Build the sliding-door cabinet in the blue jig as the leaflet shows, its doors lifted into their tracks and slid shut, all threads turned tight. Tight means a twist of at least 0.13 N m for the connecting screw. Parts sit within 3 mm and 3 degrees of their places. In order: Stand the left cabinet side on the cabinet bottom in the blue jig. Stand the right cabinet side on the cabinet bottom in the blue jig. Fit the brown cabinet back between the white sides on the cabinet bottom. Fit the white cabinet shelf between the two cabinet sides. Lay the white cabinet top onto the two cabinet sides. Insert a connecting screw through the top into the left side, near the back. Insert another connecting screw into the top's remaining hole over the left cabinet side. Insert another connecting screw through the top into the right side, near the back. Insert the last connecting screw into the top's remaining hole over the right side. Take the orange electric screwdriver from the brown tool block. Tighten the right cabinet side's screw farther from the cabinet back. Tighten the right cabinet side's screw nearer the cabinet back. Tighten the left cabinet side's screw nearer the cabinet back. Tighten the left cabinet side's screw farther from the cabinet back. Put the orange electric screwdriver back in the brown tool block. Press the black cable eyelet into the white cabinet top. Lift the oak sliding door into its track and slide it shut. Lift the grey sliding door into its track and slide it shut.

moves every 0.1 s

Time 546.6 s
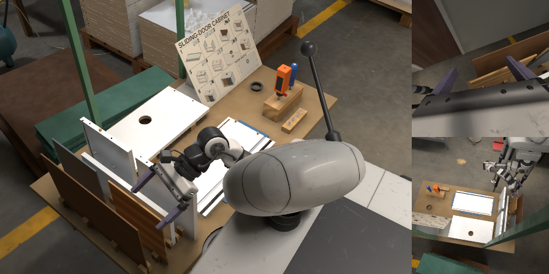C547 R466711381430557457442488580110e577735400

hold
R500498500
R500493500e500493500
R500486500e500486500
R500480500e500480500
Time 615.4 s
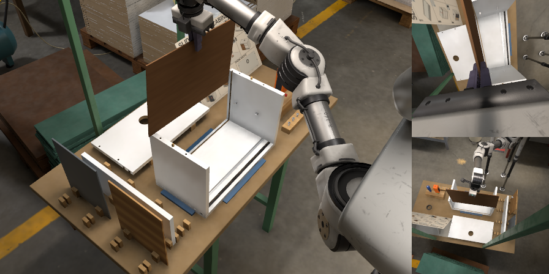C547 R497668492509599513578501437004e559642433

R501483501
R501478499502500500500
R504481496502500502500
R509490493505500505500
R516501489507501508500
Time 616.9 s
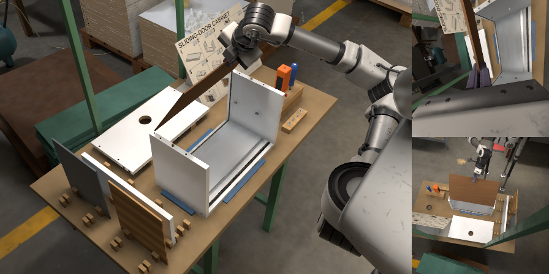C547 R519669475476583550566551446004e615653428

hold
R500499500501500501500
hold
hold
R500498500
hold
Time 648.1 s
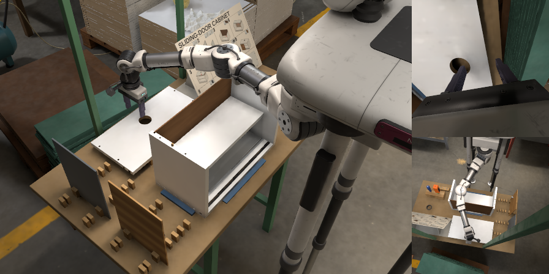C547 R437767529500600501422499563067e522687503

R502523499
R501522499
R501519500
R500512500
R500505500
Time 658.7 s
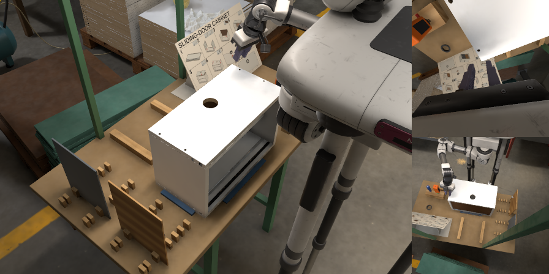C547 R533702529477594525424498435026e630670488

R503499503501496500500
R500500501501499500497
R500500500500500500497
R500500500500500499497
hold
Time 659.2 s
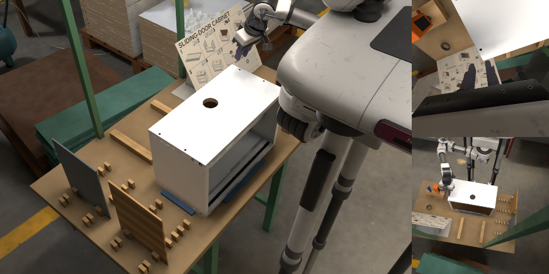C547 R533701529477594525425499434023e630671488

R500500500500500500500
hold
R500500500
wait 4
R499500500
hold
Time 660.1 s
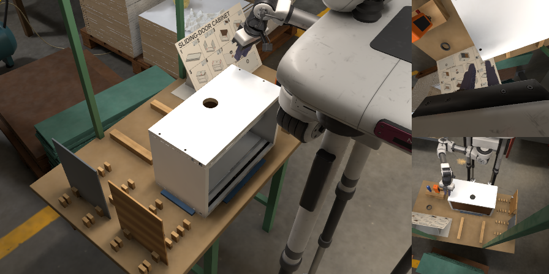C547 R533701529476594525425499434023e630671488

hold
hold
B497499500
B488495500
B475488500
B463482500
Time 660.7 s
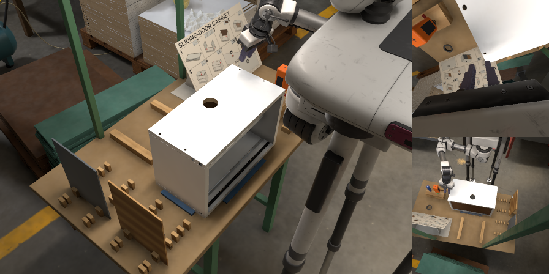C547 R539702527477594525425499434023e635671487

B453477499
B446474499
B442472499
B441472500
B445473500
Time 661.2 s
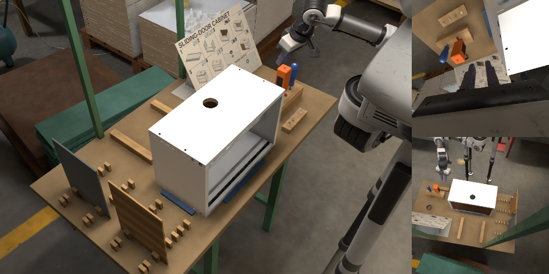C547 R571701520476594525425499434023e664671480

B451476500
B461481499
B472487499
B486493500
hold
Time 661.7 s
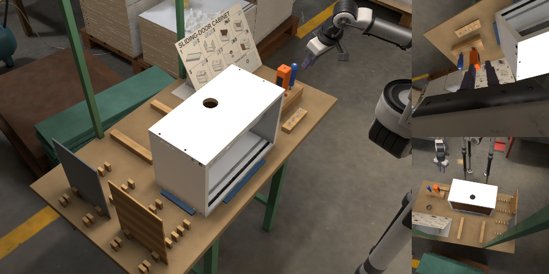C547 R588701516476594525425499434023e684671475

hold
hold
hold
hold
hold
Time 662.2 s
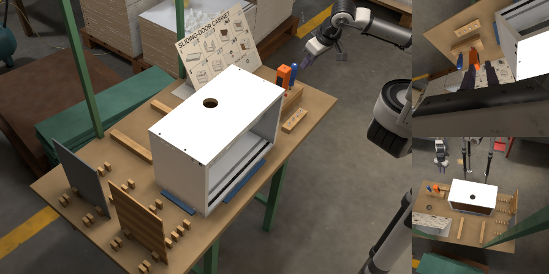C547 R587701517477594525425499434023e684671475

R500503500
R500514501
R501528502
R501542503
R501551504
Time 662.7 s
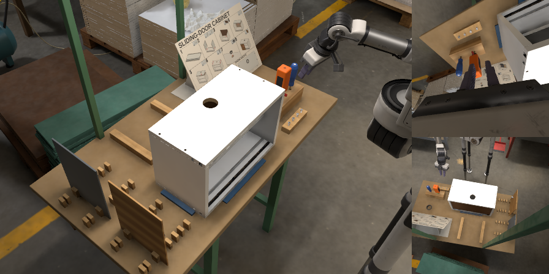C547 R587714517476594525425499434023e685676474

R501554504
R501555503
R500555503500500499500e499529495
R500555503e497530495
R499554503e497527495
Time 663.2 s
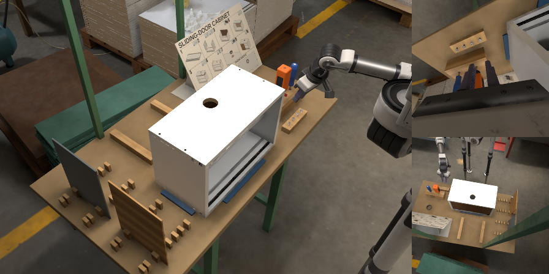C547 R587743519477594525425499434023e685691471

R499554502e497526494
R498552502e495526495
R498548502e494524495
R499538502e495518496
R499527501e497513497
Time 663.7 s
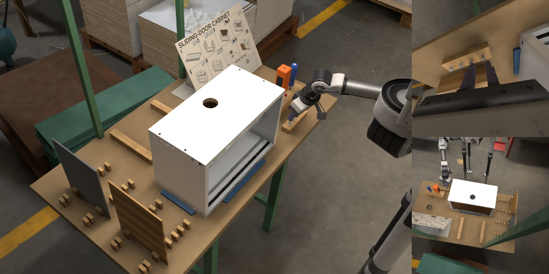C547 R586766520477594525425499434023e682703469

R500514500
R500505500
hold
hold
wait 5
R495502500
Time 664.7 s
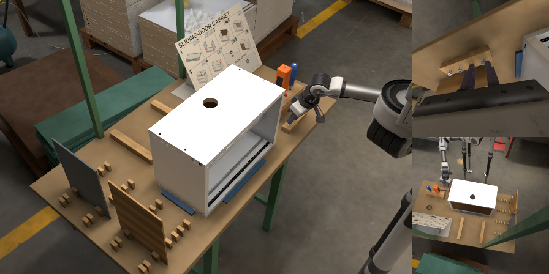C547 R586768520477594525425499434023e682705468

R491505500501501500500
R492509499
R496511499
R500508500
hold
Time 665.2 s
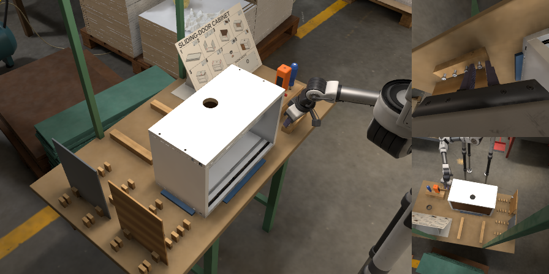C547 R583772520477594526425500434023e680707469

hold
R500500500500500500477
hold
hold
hold
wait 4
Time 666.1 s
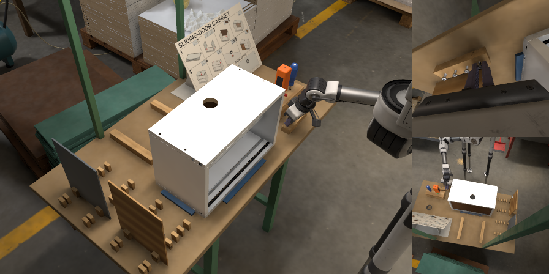C547 R583772520477594526425500434009e680707469

R500490500
R500478500e502492502
R500468500e504488503
R500463498e504484504
R501454497e506478505
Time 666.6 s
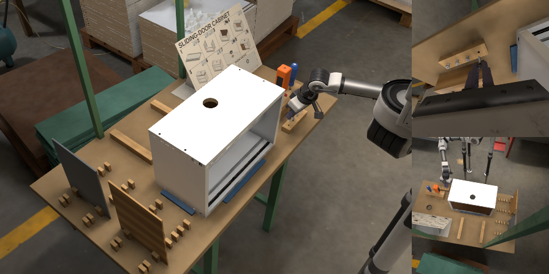C547 R584761520477594526425500434009e681702471

R500446497e506475506
R500442496500499501500e504474506
R499442496
R497442496499498500500
R495442495499498500500
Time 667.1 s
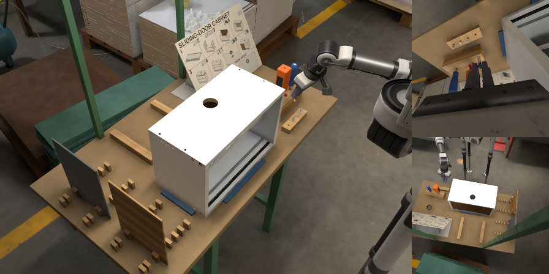C547 R584732518476594526426499433009e683688474

R493442495500497500500e494472511
R492443495500497500500
R488444493500496500500
R484447490500496500500
R473457483500496501500
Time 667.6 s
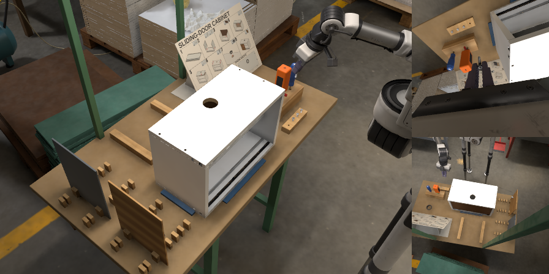C547 R578703514475594524430500429009e678672480

R463469477500496501500
R455485473500496500500
R451496471500496500500
R450502469500496500500
R450502468500496501500
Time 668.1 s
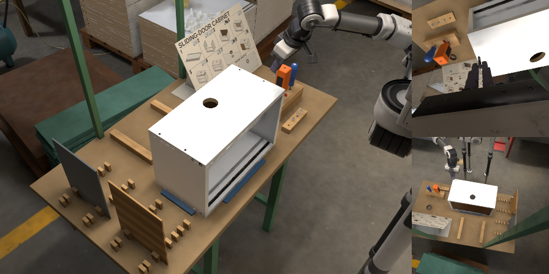C547 R556695501474594522435500424009e660662492

R450502468500496501500
R450503469500496500500
R451503470500497500500e444493513
R451502469500497500500
R451502469500496501500
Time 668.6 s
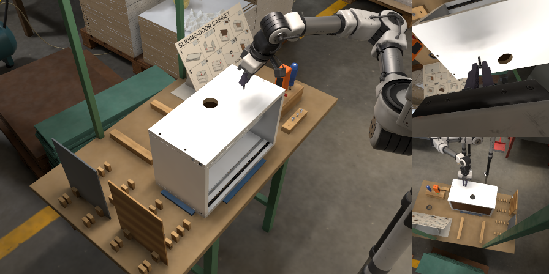C547 R530697486472594521439500420009e632657501

R450502469500496501500
R451502469500496501500
R450502468500497500500
R451502468500497500500
R451502469500496501500
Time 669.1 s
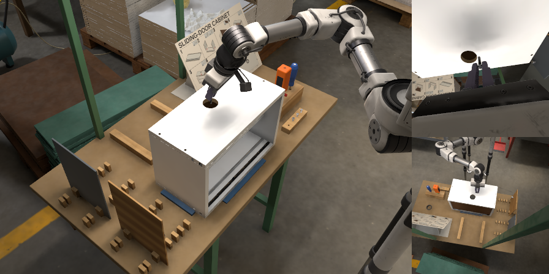C547 R505698470471594519444500417009e602653499

R451502469500496501500
R451502469500496501500e448502481
R451502469500497501500e449504478
R453503470500497501500
R459503474500497500500
